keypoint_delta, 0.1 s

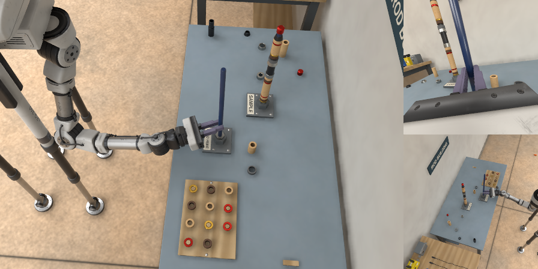R 63 1148 692, 95 -18 24, 25 0 -97, 15. Base. Camera 1267, 0 87 49, 100 0 0

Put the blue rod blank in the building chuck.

R500499500492502529507502471
